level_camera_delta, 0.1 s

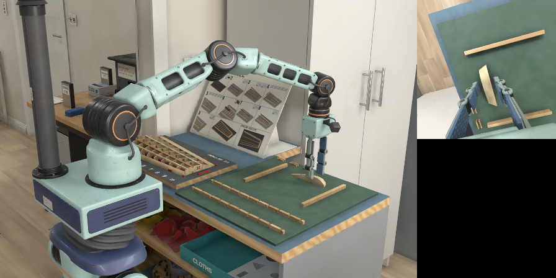R 339 650 1576, 0 100 0, -75 0 -66, 42. Base. Camera 701, 0 33 95, 100 1 0

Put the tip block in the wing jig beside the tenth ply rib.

R500508500500500500500 B500500500
